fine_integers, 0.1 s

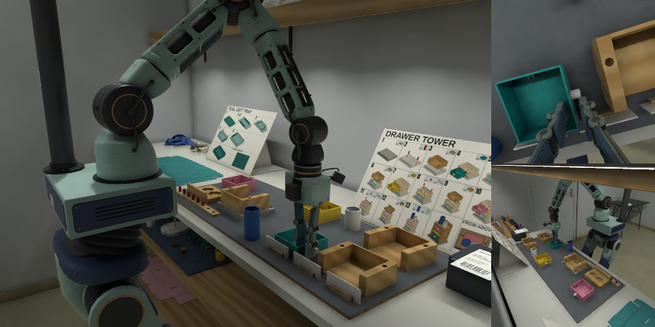R 379 -204 42, 0 0 -100, -3 -100 0, 22. Base. Camera -213 -849 466, 53 81 -24, 83 -55 -1
37879,-20365,4203,-31406,430,-7,2197,0,0,0

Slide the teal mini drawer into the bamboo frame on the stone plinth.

37880,-20365,4203,-31405,434,-23,0,-22,17,1
